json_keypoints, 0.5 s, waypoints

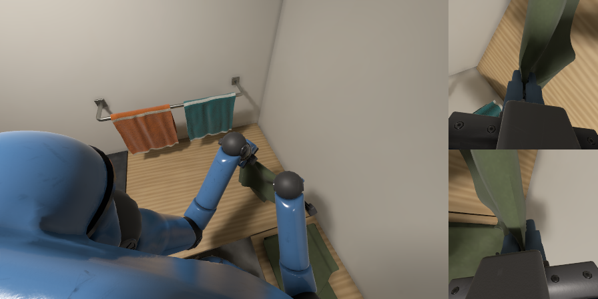R 474 -70 932, 48 -17 -86, 81 -29 51, 11. L 526 111 951, 47 -17 -86, -81 29 -50, 8. Base. Head 25 52. Camera 99 32 1555, 56 26 -79, 42 -91 0
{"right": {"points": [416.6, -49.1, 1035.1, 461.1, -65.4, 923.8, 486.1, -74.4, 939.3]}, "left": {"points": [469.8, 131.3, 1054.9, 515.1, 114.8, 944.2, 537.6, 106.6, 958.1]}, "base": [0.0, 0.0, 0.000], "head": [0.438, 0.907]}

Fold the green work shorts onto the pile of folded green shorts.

{"right": {"points": [416.3, -49.1, 1035.5, 462.7, -65.9, 925.4, 484.1, -73.7, 938.7]}, "left": {"points": [469.3, 131.4, 1055.2, 516.0, 114.5, 945.3, 536.2, 107.1, 957.8]}, "base": [-2.1, 0.5, -0.007], "head": [0.436, 0.906]}
